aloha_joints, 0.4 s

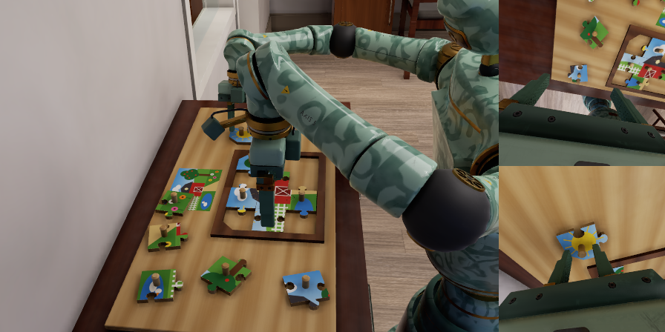R joints 100 38 -84 69 -115 106 93, 615 -236 965, 1 23 -97, -100 8 1, 38. L joints 142 50 -106 96 164 -130 92, 475 286 1151, 0 0 -100, 0 -100 0, 110. Torso joints 264. Base. Camera 399 927 1655, 14 -81 -57, -99 -14 -5
[2.472, 0.875, -1.853, 1.670, 2.862, -2.265, 1.604, 1.00, 1.749, 0.658, -1.464, 1.211, -2.009, 1.853, 1.616, 0.35, 0.264, 0.000, 0.000, 0.000]

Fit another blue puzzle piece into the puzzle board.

[2.472, 0.875, -1.853, 1.670, 2.863, -2.265, 1.604, 1.00, 1.737, 0.659, -1.462, 1.213, -2.010, 1.839, 1.622, 0.35, 0.264, 0.000, 0.000, 0.000]
